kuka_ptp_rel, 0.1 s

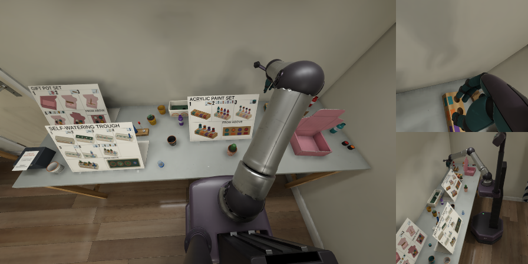R joints 29 45 5 69 -36 33 49, 665 -334 1037, 4 -5 -100, 64 -77 6, 28, tips 15 25 124, 24 68 126, 6 68 125, -10 40 66, -22 39 60. Torso joints 717. Base. Camera 13 148 1589, 54 -4 -84, -6 -100 0

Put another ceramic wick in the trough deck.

GRIP(27.5)
SET_base({forward -0.2, left -31.3, turn_left -0.01})
